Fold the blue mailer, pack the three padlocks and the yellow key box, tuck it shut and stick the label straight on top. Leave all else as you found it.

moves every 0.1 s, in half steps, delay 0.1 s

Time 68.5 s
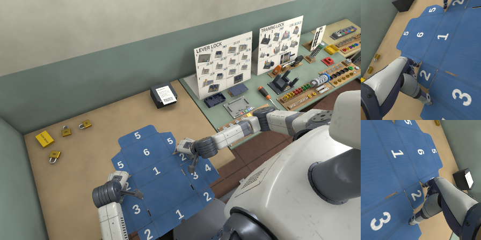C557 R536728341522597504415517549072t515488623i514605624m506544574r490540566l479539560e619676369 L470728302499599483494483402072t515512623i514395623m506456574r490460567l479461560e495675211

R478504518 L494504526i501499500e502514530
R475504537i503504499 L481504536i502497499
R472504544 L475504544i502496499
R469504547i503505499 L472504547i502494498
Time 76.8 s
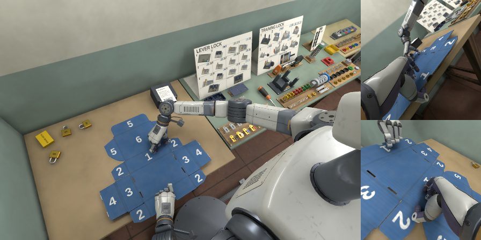C557 R507734353524594477429501429028t519517606i517576606m506544574r490540566l479539560e584664370 L517723295501592540495540408028t516483607i516423608m506456574r490460566l479461560e516660178

Rt494499501 L484404533484532500500t499500499e421484524
L479408542477532502500e414500546
Rt493499501 L474414548473532504500t500500499e408514570
Rt492499501i498502503 L469420555472528506500
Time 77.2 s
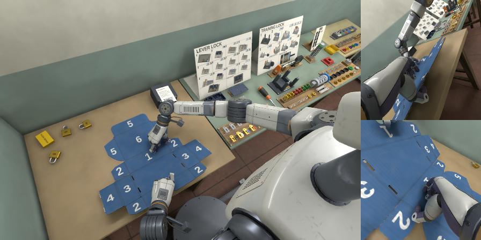C557 R507733353524594477429501429028t519517606i517576607m506544574r490540566l479539560e584663370 L514705301506596526475527407028t516483607i516423608m506456574r490460566l479461560e500659185

Ri499503503 L464424564475524506500
Rt491500500i498503503 L456432570483516505500
L450436578490510502500
Rt490500500i498504503 L445446584
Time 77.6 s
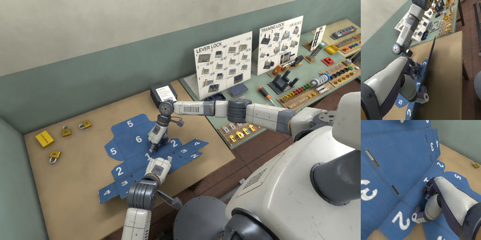C557 R507733353524594477429501430028t519517607i516575607m506544574r490540566l479539560e585664370 L507691313505599514463515408028t516483607i516423608m506456574r490460566l479461560e486665206

Ri498505503 L442456587497504500500
L442468587
Rt489501500 L443478583500504500500
Ri498506503 L453488568
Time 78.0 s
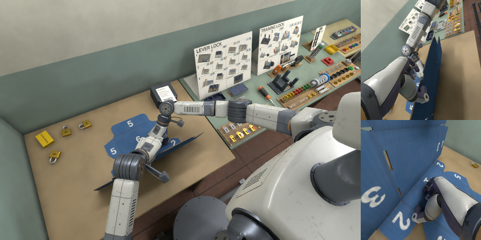C557 R507733353524594476429501430028t518517607i516575607m506544574r490540566l479539560e585664370 L497684329505599512461513409028t516483607i516423608m506456574r490460566l479461560e479667226

Rt488501500 L464496548
L477500528
hold
Rt488500500i498506503
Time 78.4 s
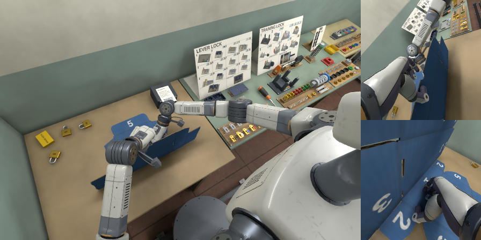C557 R507733353524594476429500430028t518517606i516576607m506544574r490540566l479539560e585664370 L493683335505599513460514409028t516483607i516423608m506456574r490460566l479461560e478667232

hold
Ri498506504
L493504505
Ri498507504
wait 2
L489506507
L488508508
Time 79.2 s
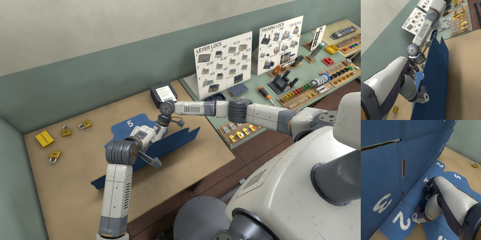C557 R507733353524594476428500430028t518517607i516576607m506544574r490540566l479539560e585664370 L493683335505599513460514409028t516483607i516423608m506456574r490460566l479461560e478667232

Ri498508503 L488508508
L489506507
hold
R505540497i498508504
hold
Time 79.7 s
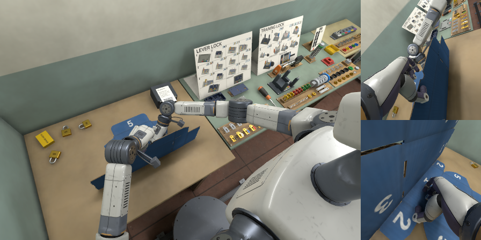C557 R507733353524594476429500430028t517517607i516576607m506544574r490540566l479539560e585664370 L492683336505599513460514409028t516483606i516423608m506456574r490460566l479461560e478667233

hold
Ri498508504
Rt489500501 L497506497
L508510478
Ri498509504 L524516455e516506446
L538522431500498500500
L548532418500496497500
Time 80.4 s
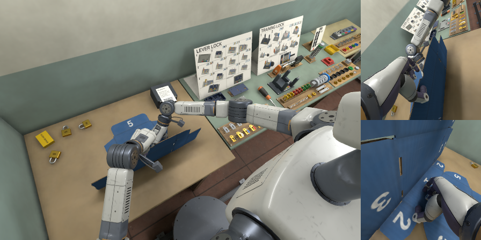C557 R507733353524594476429500430028t517517607i516577607m506544574r490540566l479539560e585664370 L496685329505599513460514409028t516483606i516423608m506456574r490460566l479461560e480667224

Rt490499501 L549544414500496497500
L547554420503496497500t499500500
L542564426505494497500
R505536497 L537570432509488495500t500501500
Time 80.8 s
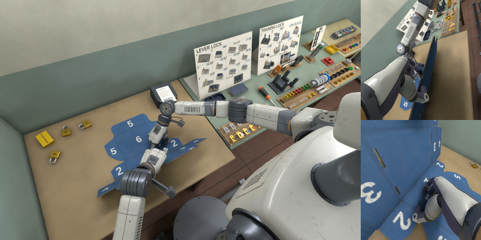C557 R507733353523594476429500430028t517517607i516576607m506544574r490540566l479539560e585664370 L507693312505599515463516408028t516483606i516423608m506456574r490460566l479461560e488664202

R505518497e502500501 L529576439516480493500t501500500e572472391
R505498497 L523578446525476492500e583474400
R504470498 L518584453526472493500e587478418
R502446491502502501500t497498500i498507501 L514582460524472496500e578486442
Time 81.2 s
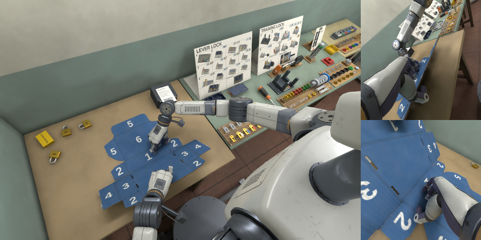C557 R507732353524594476429500430031t509517607i515581610m506544574r490540566l479539560e588663373 L513707301507596528477529407028t516483607i516423608m506456574r490460566l479461560e502659183

R509432473509510505500t505503500i501493498m500500499r500500499l500500499 L512576469517474498500
R519444451517520508500t507509499i502484496m500500497r500500497l500500497 L510570478511478499500
R526462436522526510500t507515497i503480494l501500497 L507564485508482499500
R527482429524530512500t504511498i502488496m500500497r500500497l501501497 L503560490506484499500
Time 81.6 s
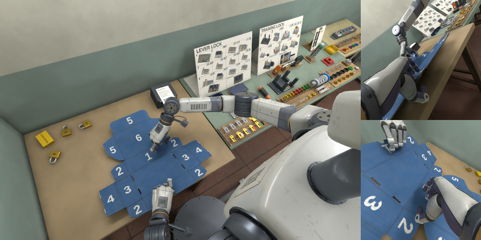C557 R510720345518597484421504438017t514524606i517570607m506544571r490540563l479539557e599662379 L515723295503592540494540409028t516483607i516423608m506456574r490460566l479461560e514659178

R525504428523530513500t502493500i499507500m500500503r500500502l500500502 L501554493503488500500
R526522426523530513500i498511502r500500502l500499502 L501546496500490500500
R526540433521528512500l500499503 L501528498
R520552444517524511500r500500502
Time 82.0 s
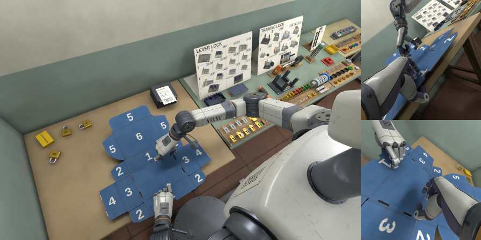C557 R515723331507600497410505456026t516519606i516576607m506544574r490540565l479539559e608667377 L515732294500591541501541409028t516483607i516423608m506456574r490460566l479461560e518663179

R511560468511516506500 L500502500
R503560487t500499500
R500552497502502501500
R500542500
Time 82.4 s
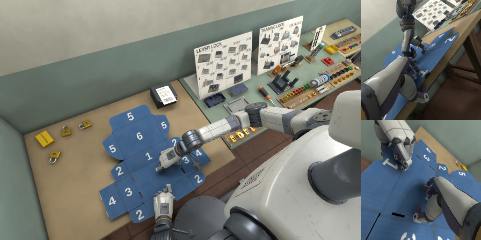C557 R516733327504600501407504463027t516517606i516575606m506544574r490540566l479539559e610673371 L515732294500591541501541409029t517483607i516423608m506456574r490460566l479461560e518663179

R504530501
Ri499502502
Ri499502503 Lt500499499
L496500502
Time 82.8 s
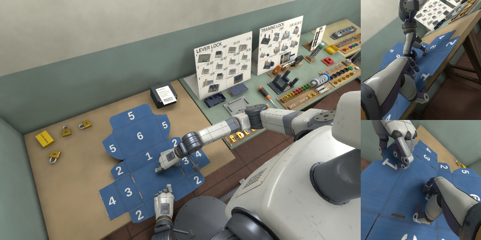C557 R516734327503600501407503463027t516517606i516575606m506544574r490540566l479539559e610674371 L516732294500591541500541409029t516484607i516423608m506456574r490460566l479461560e518662179

hold
Rt500499501i499503504 L493488505493508499500
Ri499504504 L490474512484518500500
L486464520476526501500
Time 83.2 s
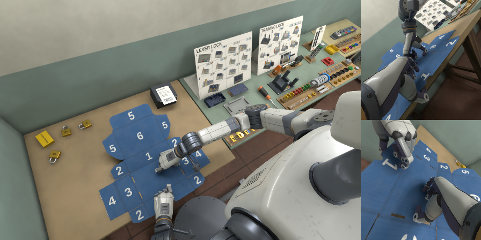C557 R516734327502600501407502463027t516517607i516575606m506544574r490540566l479539559e610674371 L515730295502593537496537407029t517484607i516423608m506456574r490460566l479461560e515662180

Ri499505504 L486462524472526503500
L476462527475516503500t498498498e475522534
Ri499506504 L462464531483502502500t497498498
L451470532490492500500t497498498
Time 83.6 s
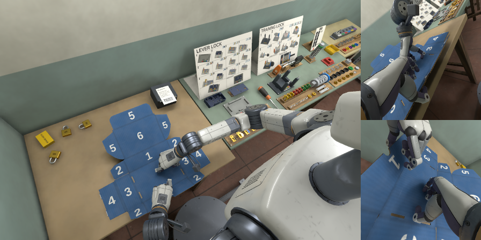C557 R515734327502600501407502463027t517517607i516575606m506544574r490540566l479539559e610674371 L513724298504597523485524404029t518484607i516423608m506456574r490460566l479461560e510666185

Rt499499500 L447476534496490502500t496498498
Ri499506505 L445486536499490502500
L444496537500490500500
Rt499498501i499507505 L446506538503490500500
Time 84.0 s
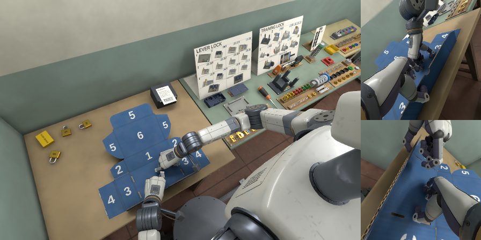C557 R515734327502600500407502463027t516517606i516576606m506544574r490540566l479539559e610674371 L503720305502598521492521403028t517483606i516423608m506456574r490460566l479461560e508670191

L450518539506492499500t496499499
L460524537506494499500
R507530501i498508505 L469528532
L478524524503498500500t497500499
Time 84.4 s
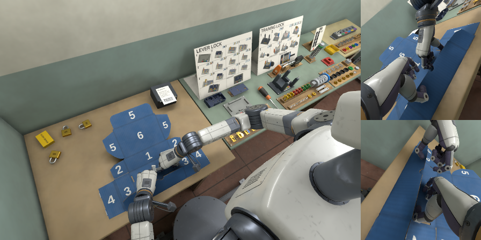C557 R515734327501600500407501463027t516517607i516576607m506544574r490540566l479539559e610674371 L497723310501597524496524403027t516482606i516423608m506456574r490460566l479461560e506673197

Rt499498500 Lt497500499
Rt499498500i498508505
Rt500498500
Rt501497500
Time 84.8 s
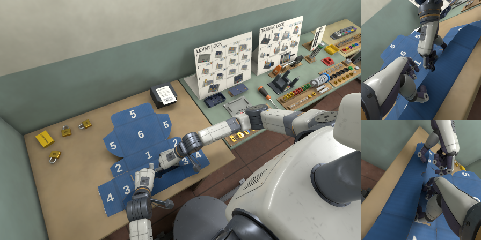C557 R515734327501600500407501463028t514518607i516578607m506544574r490540566l479539559e610674371 L495723312501597524497524403027t516482606i516423608m506456574r490460566l479461560e506674198

Ri499506505 Lt497501500
Rt502497500
Rt503498500
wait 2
Rt503498500i499505505
Ri499505506
hold
Rt503498500
Ri499504505
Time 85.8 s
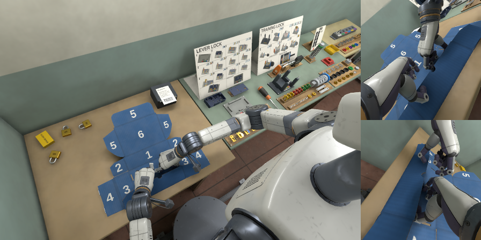C557 R515733327500600500407500463029t517517607i516578608m506544574r490540566l479539559e610674371 L495723312501597524497524403028t516483606i516423608m506456574r490460566l479461560e506674198

hold
hold
Rt501499500
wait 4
Rt500500499
Ri499503505
hold
hold
Rt499500500
Ri499503504
hold
hold
hold
Rt499499500
hold
hold
Lt498500500
L495514503
L501506493500502500500
L508496481497502500500
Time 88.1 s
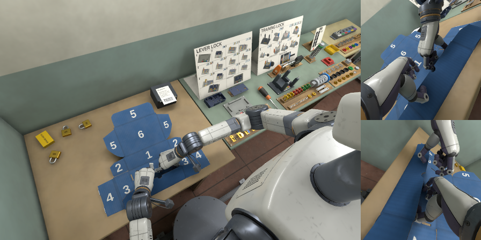C557 R515733327500600500407500463029t516517607i516577607m506544574r490540566l479539559e611674371 L495723312501597524496524403028t516483606i516423608m506456574r490460566l479461560e506673197

Ri500502504 L519488464496500499500e515484466
L526486455496502499500e517476457
L526494452496508499500
L518502458497512500500
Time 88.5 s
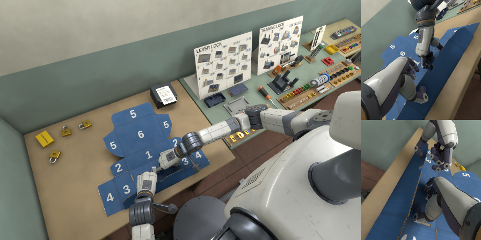C557 R515733327500600500407500463029t516517607i516577607m506544574r490540566l479539559e610674371 L500720305501598522495522403028t514483606i516423608m506456574r490460566l479461560e508669190

L512508463498516499500t501501501
L502512463496518499500t502500500
L474514459489516501500
L446516456480512502500
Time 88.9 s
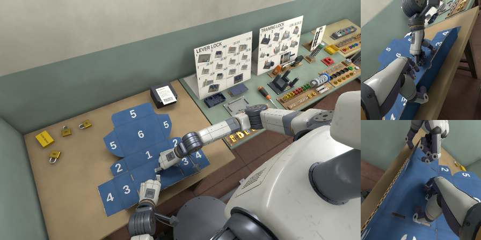C557 R515733327501600500407500463029t516517607i516577607m506544574r490540566l479539559e610674371 L502721296503598519484519403029t516483607i516423608m506456574r490460566l479461560e500659185

L427514454473510504500
L424514457472508506500
L432512463476506504500
L447510473482504503500
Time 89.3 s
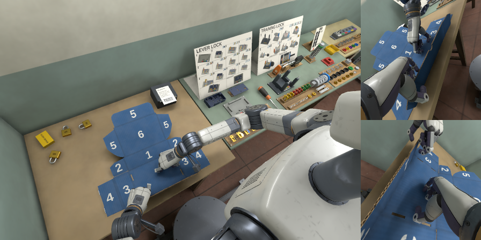C557 R515733327501600500407500463029t516517607i516577607m506544574r490540566l479539559e610674371 L489724287500600503478503403028t516483607i516423608m506456574r490460566l479461560e489650186

L470506486
Rt499500500 Le502504501
hold
hold
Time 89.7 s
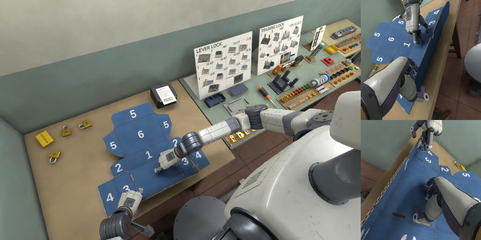C557 R515733327501600500407500463029t516517607i516577607m506544574r490540566l479539559e610674371 L484725284499600497477497403028t516483607i516423608m506456574r490460566l479461560e488649186

hold
Ri499502505
L499502502
L501500498
L503500500
L501502498
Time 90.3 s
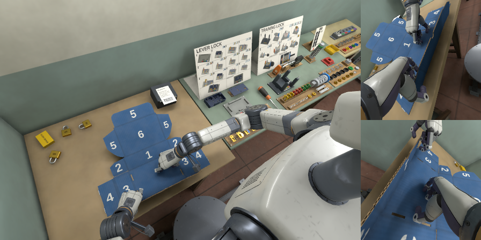C557 R515733327500600500407500463029t516517607i516577607m506544574r490540566l479539559e610674371 L484725283499600497477497403028t516483607i516423608m506456574r490460566l479461560e488649186

hold
hold
hold
Rt500501500 L514498514504498498500
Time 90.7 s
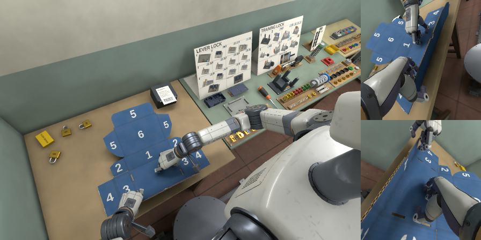C557 R515733327500600500407500463029t516517607i516577607m506544574r490540566l479539559e610674371 L484725283499600497477497403028t516483607i516423608m506456574r490460566l479461560e488649186

L533496526513498497500
L552494537522496495500
L562492545526496493500
Ri500504505 L561490549526496493500
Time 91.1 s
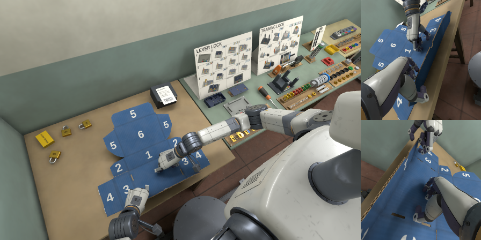C557 R515733327500600500407500463028t516518607i516576607m506544574r490540566l479539559e610674371 L493723290502600509479510403028t516483607i516423608m506456574r490460566l479461560e493653185

L551488551522494495500
Rt500499500 L524486553515492497500
L497486554507492498500
Ri499504504 L479494555503490500500
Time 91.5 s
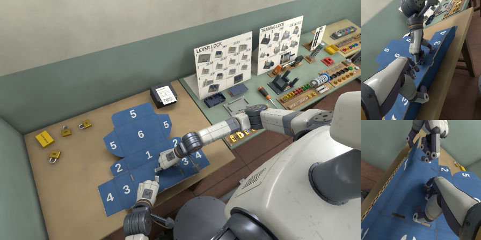C557 R515733327500600500407500463028t516518606i516577607m506544574r490540566l479539559e610674371 L500720300503598520484521404028t516483607i516423608m506456574r490460566l479461560e499662188

L476502555503488500500
L477512551504490498500
Ri499504505 L479518545506492499500e515538538
Ri499504505 L481526539
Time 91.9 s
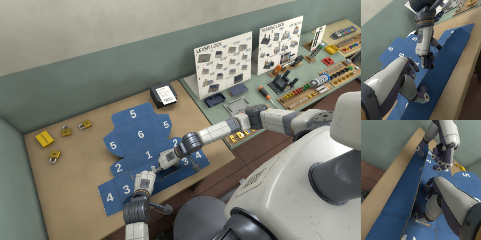C557 R515734327500600500407500463027t516518606i516577607m506544574r490540566l479539559e610674371 L496722310503597523490523403029t517484607i516423608m506456574r490460566l479461560e502670196

Rt500498500 L482526532503498500500t499499500
L488520521503500500500
Lt497497499
L494514511t495497499
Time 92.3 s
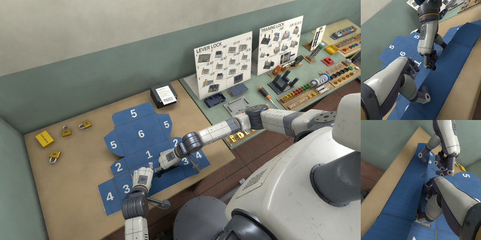C557 R515733327500600500407500463028t516517606i516576607m506544574r490540566l479539559e610674371 L494724313502597524491524403029t519484607i516423608m506456574r490460566l479461560e502672199

Ri499505505
Rt501498501 Lt495497499
Lt494497499
hold
Lt494497499
Rt501497500
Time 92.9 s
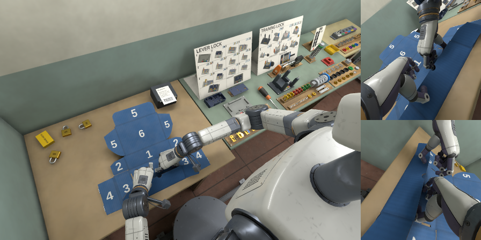C557 R515733327500600500407500463028t516517607i516577607m506544574r490540566l479539559e610674371 L494724313502597524492524403029t517484607i516423608m506456574r490460566l479461560e502673199

Lt494496499
Ri499505505
Lt493496499
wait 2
Lt495498499
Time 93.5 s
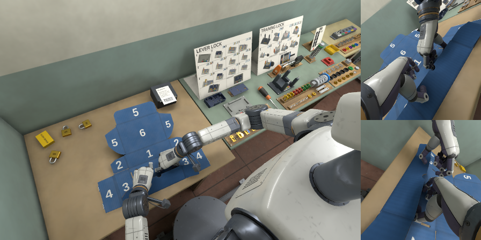C557 R515733327500600500407500463028t516517607i516577607m506544574r490540566l479539559e610674371 L494724313502597525492525403027t515482606i516423608m506456574r490460566l479461560e502673199

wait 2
L494510508
Lt496499500
Ri499506505 L495508506
L500500497500502500500
L505490484497502500500
L515482466494502501500t497500500
